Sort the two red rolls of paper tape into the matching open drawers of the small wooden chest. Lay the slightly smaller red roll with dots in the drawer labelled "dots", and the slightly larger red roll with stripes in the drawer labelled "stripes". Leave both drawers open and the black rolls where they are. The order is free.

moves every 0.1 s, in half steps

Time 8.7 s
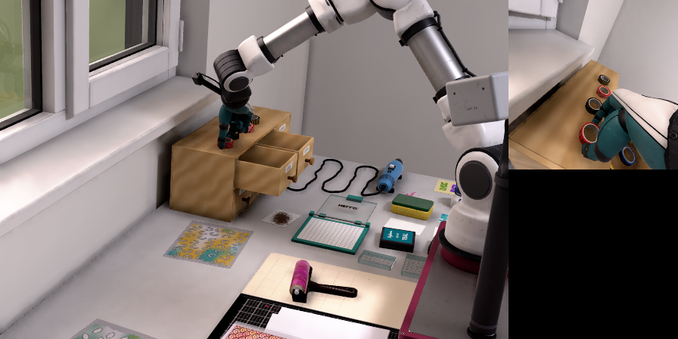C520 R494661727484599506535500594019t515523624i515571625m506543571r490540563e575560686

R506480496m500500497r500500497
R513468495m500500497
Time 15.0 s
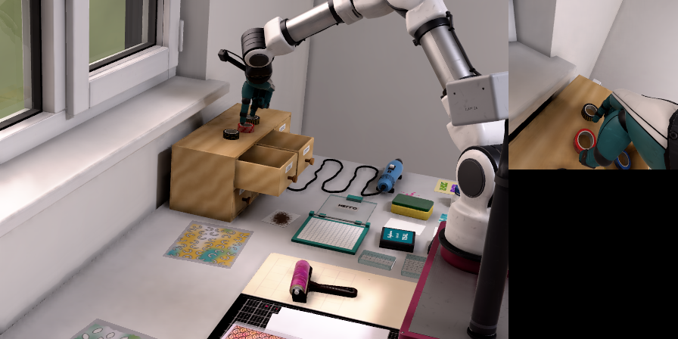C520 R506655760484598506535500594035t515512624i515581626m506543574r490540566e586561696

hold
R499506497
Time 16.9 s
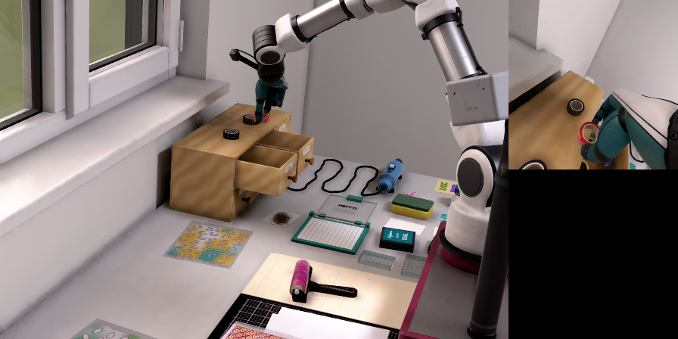C520 R517653757491600504535500594022t515520624i515572625m506543566r490541558e591557693

R575504478490500475500
R564524482490500475500m500501498r500501499
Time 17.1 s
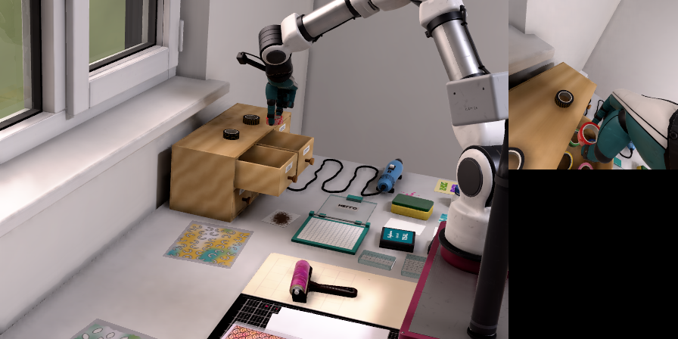C520 R525654755500600500535500594022t515520624i515572625m506543565r490541557e593555692

R546534487493500479500
R524532492494500484500
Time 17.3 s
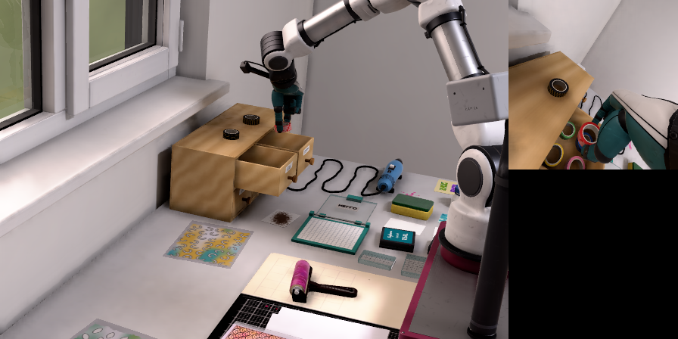C520 R529658754507600497535500594023t515520624i515572625m506544564r490542557e593556693

R512522494496500489500m500501499r500501499
R502510496
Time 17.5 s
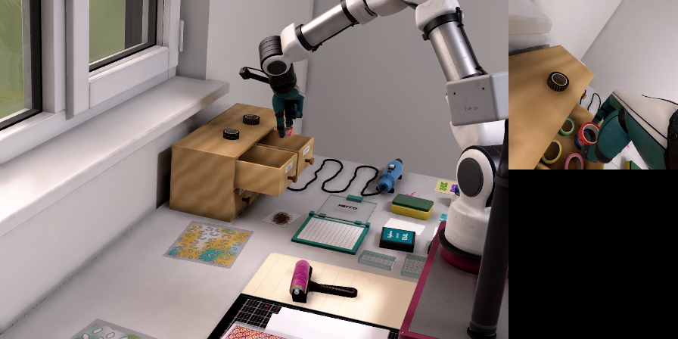C520 R530660754509600496535500594023t515520624i515572625m506544564r490542557e592557694

hold
R501496498
hold
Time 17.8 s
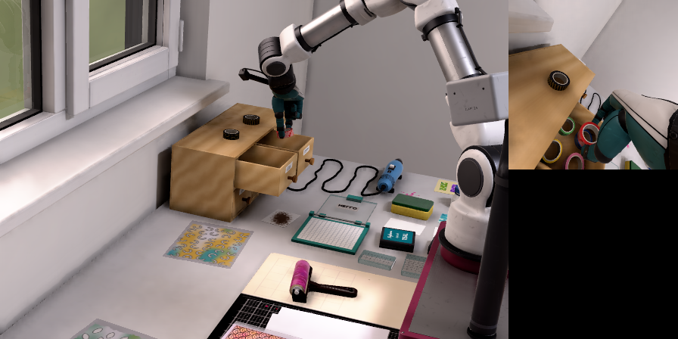C520 R530661754510599496535500594023t515520624i515572625m506545563r490543556e591558694

R501500498501500498500
R500514496497500492500e487520518
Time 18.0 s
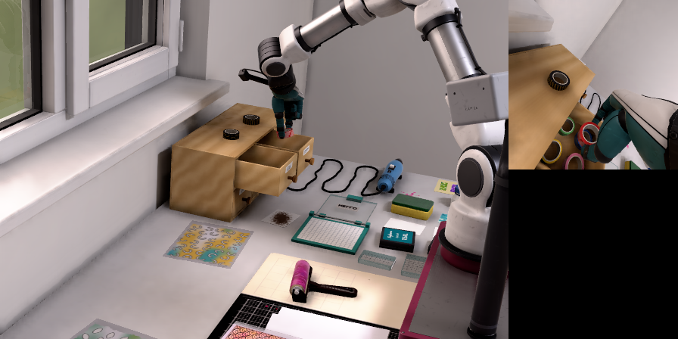C520 R530661754511599496535500594023t515520624i515572625m506545563r490543556e591558694

R498534495494500484500
R499550497492500480500
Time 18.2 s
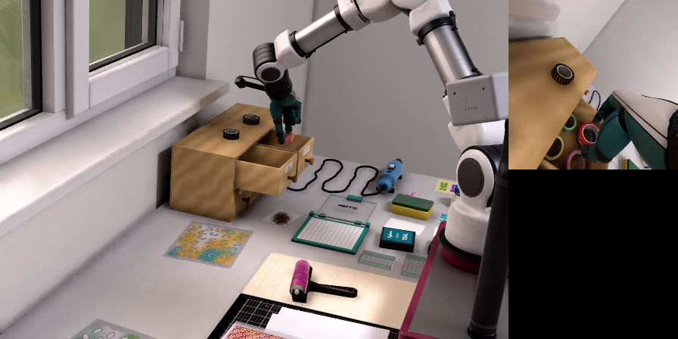C520 R530664754515599494535500594023t515520624i515572625m506545563r490543556e589561697

R496552498493500481500
R498544499
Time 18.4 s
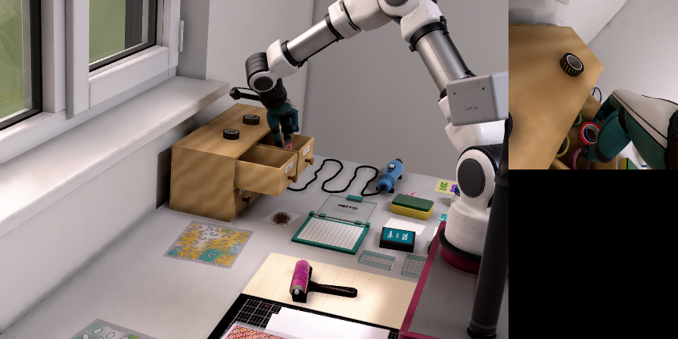C520 R530671754523597491535500594023t515520624i515572625m506545563r490543556e584566699

R499532497
R496518500501500503500
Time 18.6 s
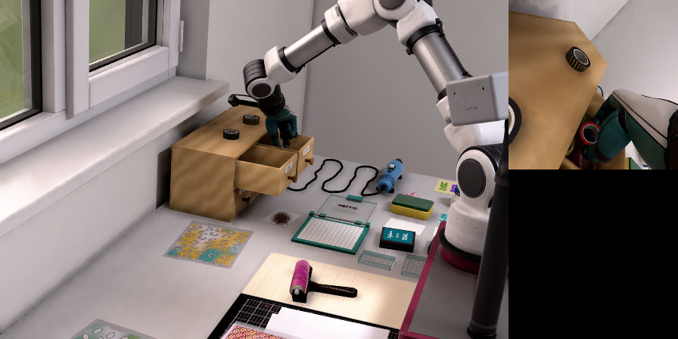C520 R529675754524597491535500594023t515520624i515572625m506545563r490543556e583568701

R492510503503500508500
R492506503507500517500e511498505
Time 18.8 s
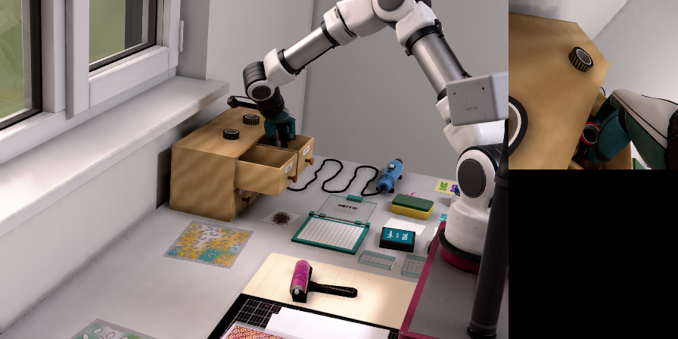C520 R528676754520598492535500594023t515520624i515572625m506545563r490543556e582569701

R493504501511500523500e521488501
R498504499512500530500
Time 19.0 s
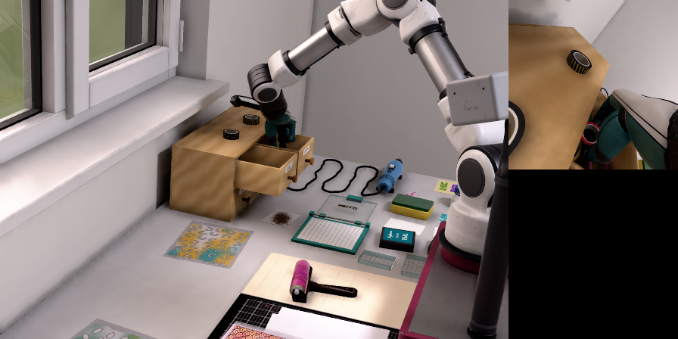C520 R527677755511599496535500594023t515520624i515572625m506545563r490543556e584568701

R504506495512500535500
R509504495513500533500
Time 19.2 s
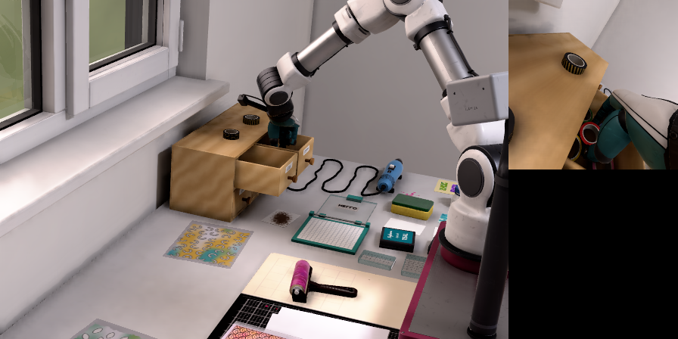C520 R527678755499600501535500594023t515520624i515572625m506545563r490543556e587565700

R510504494512500530500
R509502495508500524500
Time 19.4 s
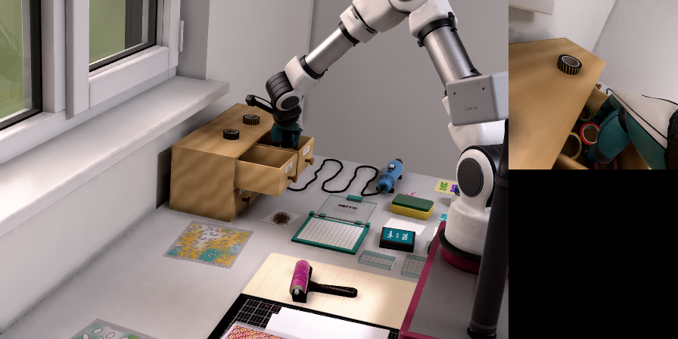C520 R527679755489599505535500594023t515520624i515572625m506545563r490543556e589562699

R507502495506500516500t500509498i501491498
R502498496503500508500t500503500i501497500
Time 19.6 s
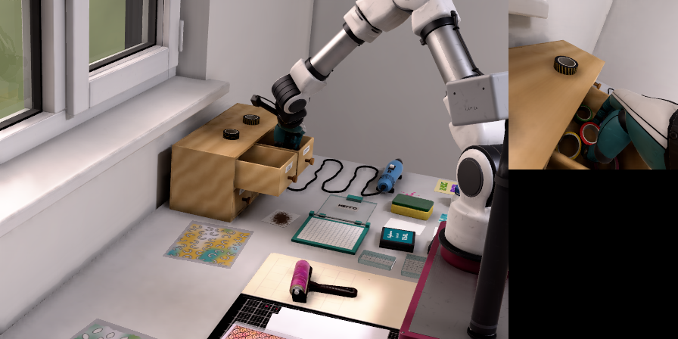C520 R528679754484599506535500594024t514520624i515572625m506545563r490543556e591561698

Rt500499500i500501500
Rt500497500i500503500
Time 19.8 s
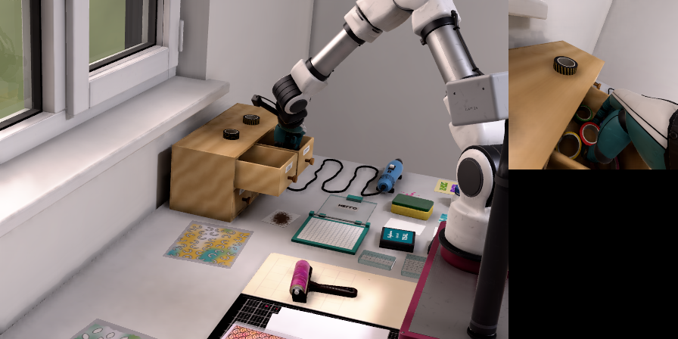C520 R527679754484598506535500594026t514519624i515574626m506545563r490543556e591561698

Rt500495500i499505500
Rt500494500i500506500m500499505r500498504
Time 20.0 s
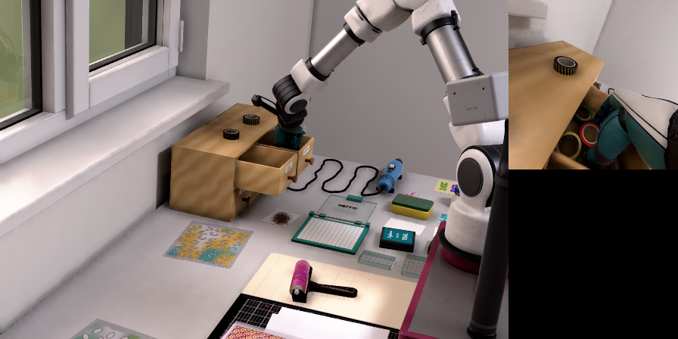C520 R527679754484598506535500594028t514517624i514575626m506545563r490543556e591561698

Rt500497500i500504500m500500506r500497506
Rt501500500m500500506r500498507
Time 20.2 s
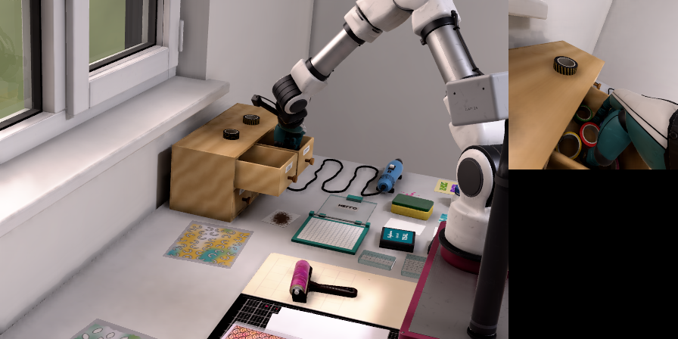C520 R527679754484598506535500594033t514514624i514579626m506545568r490540561e591561698

Rm500500506r500500506
Rm500499505r500500504
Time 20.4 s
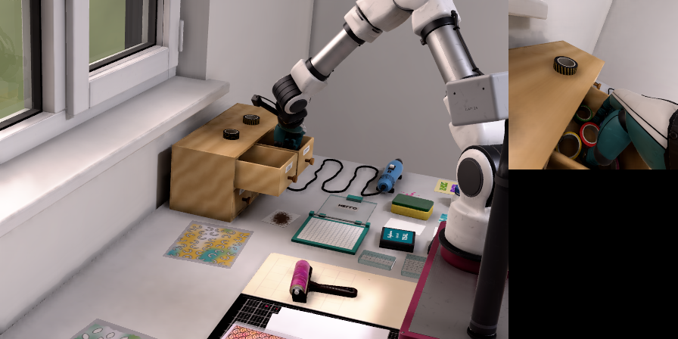C520 R527679754484598506535500594032t515515624i514579626m506544571r490540564e591561698

hold
Rr500500501
Rm500500501
hold
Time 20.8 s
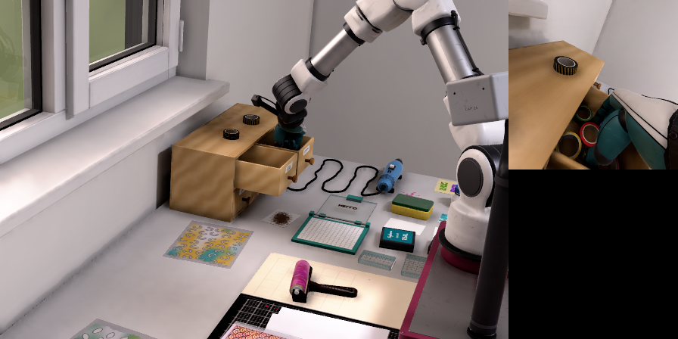C520 R527679754484598506535500594032t515515624i514579626m506544574r490540566e591561698

R502488496
R502474496
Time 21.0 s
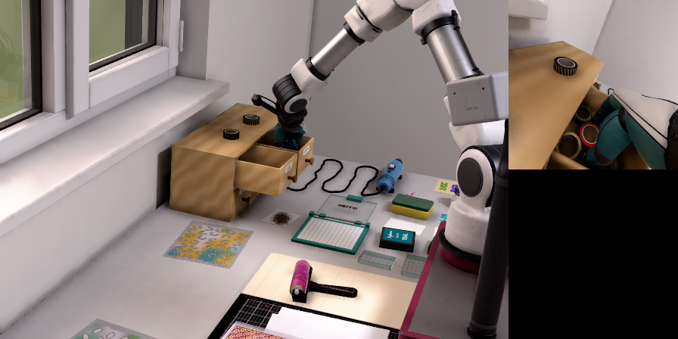C520 R527679754484598506535500594032t515515624i514579626m506544574r490540566e591561697

R504452497
R504434497t500494500i501505500e526472479
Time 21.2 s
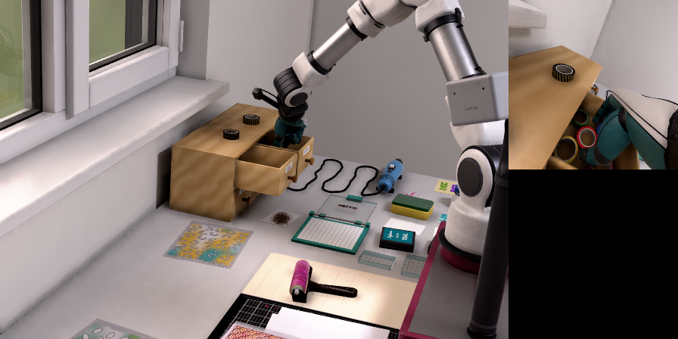C520 R528673754484598506535500594032t515515624i514579626m506544574r490540566e592558696

R506416496t500489500i501510500e533466474
R509406495
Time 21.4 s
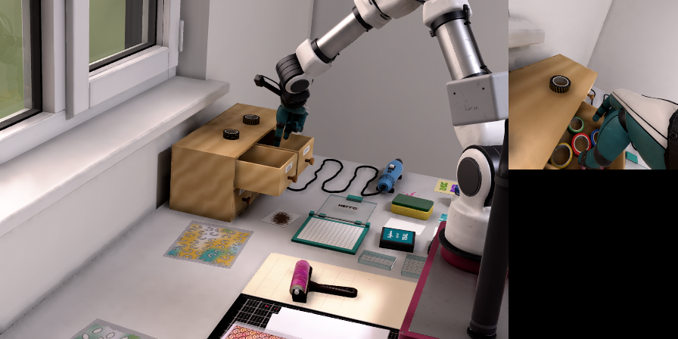C520 R528667754484598506535500594039t515510624i515584626m506544574r490540566e596555693

R515404492
R523408489
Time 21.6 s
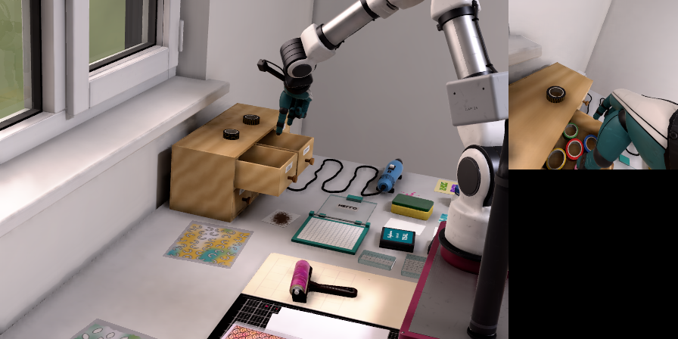C520 R529657754484598506535500594047t515505624i515589626m506544574r490540566e599550688

R536410484
R547420480
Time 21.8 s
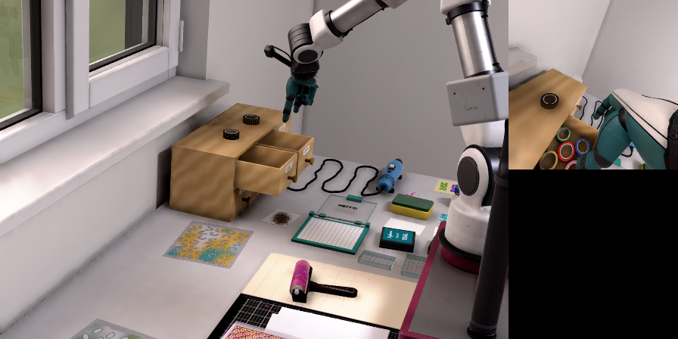C520 R534646752484598506535500594048t515504624i515589626m506544574r490540566e603545682

R563428475e552458438
R569440471
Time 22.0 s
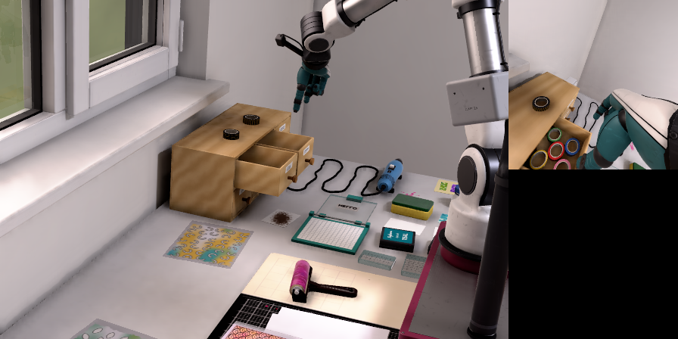C520 R540640750484598507535500594048t515504624i515589626m506544574r490540566e609541675

R566456474
R553470477
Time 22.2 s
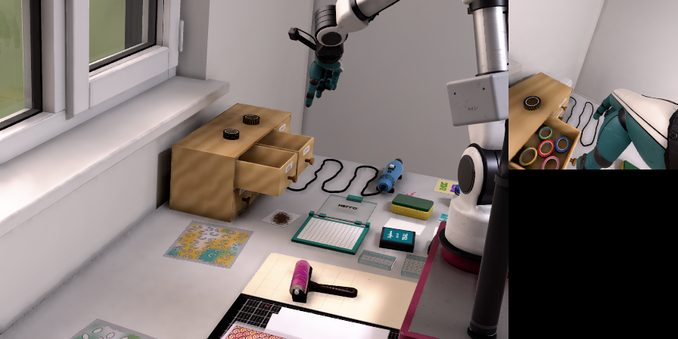C520 R547636747483598507535500594048t515504624i515589626m506544574r490540566e613537668

R539480483
R525488490
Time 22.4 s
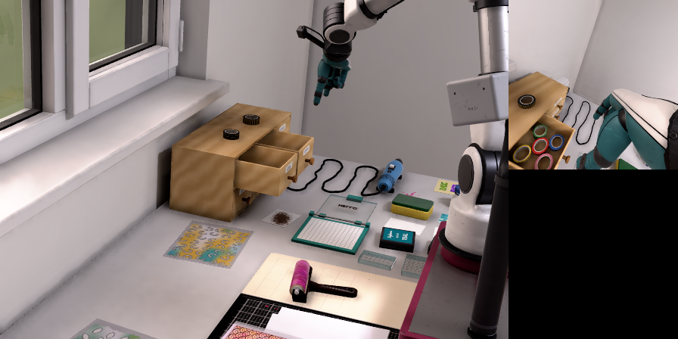C520 R550634746484598506535500594048t515504624i515589626m506544574r490540566e615535663

R512492494
hold
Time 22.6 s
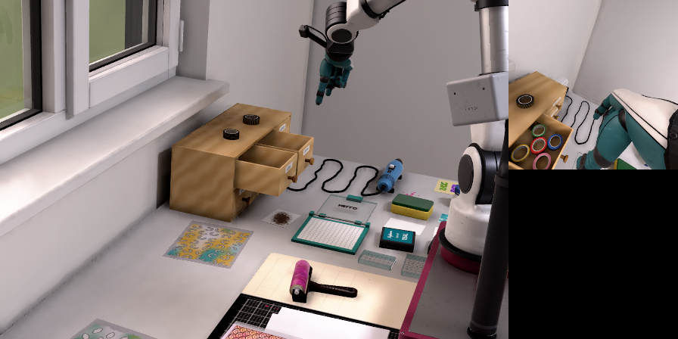C520 R551634746484598506535500594048t515504624i515589626m506544574r490540566e615535662

hold
hold
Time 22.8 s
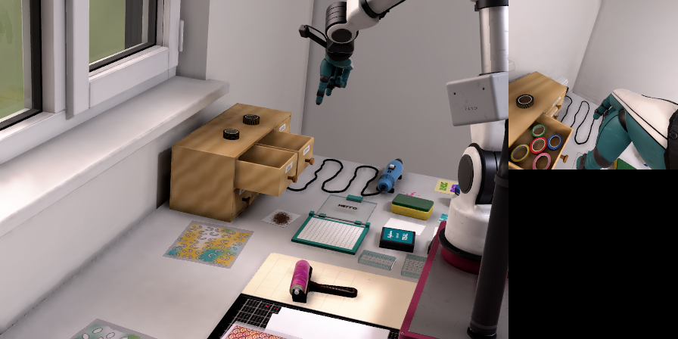C520 R551634746484598506535500594048t515504624i515589626m506544574r490540566e615535662

hold
hold
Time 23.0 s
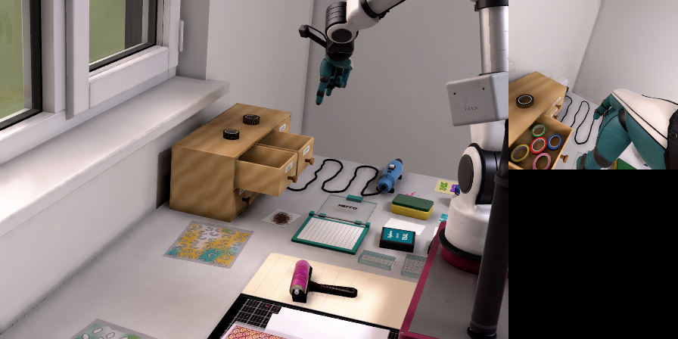C520 R551634746484598506535500594048t515504624i515589626m506544574r490540566e615535662

hold
hold
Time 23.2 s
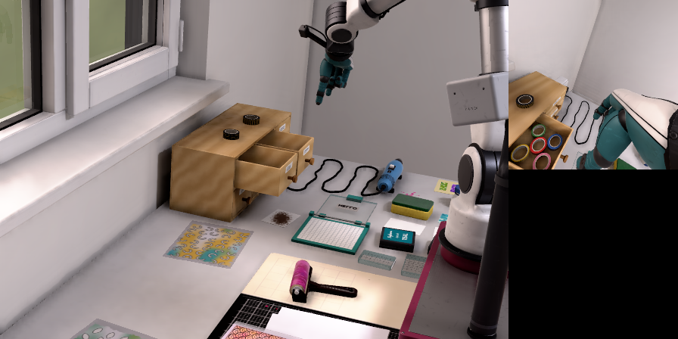C520 R551634746484598506535500594048t515504624i515589626m506544574r490540566e615535662

hold
hold
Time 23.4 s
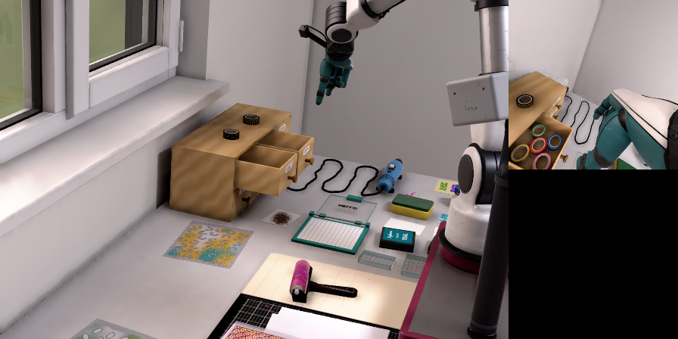C520 R551634746484598506535500594048t515504624i515589626m506544574r490540566e615535662

done
